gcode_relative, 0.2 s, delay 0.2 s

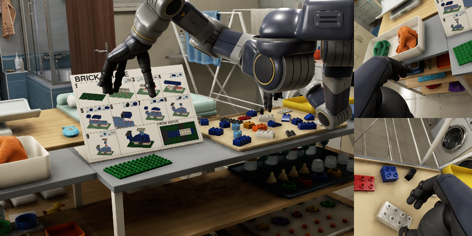R 455 -560 61, 0 0 -100, 50 -87 -1, 38, tips 15 20 125, 24 73 125, 6 73 125, -10 40 66, -21 39 60. L 400 332 292, 0 0 -100, -100 0 0, 96, tips 15 12 123, 21 -106 124, 4 -106 125, -13 -107 122, -28 -104 102. Base. Camera -284 1100 487, 57 -78 -25, -81 -58 -3

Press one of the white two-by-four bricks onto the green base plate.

T1 G91 G1 X1.3 Y-0.1 Z-11.5 A-0.3 B-0.5 C-0.5 S38.2
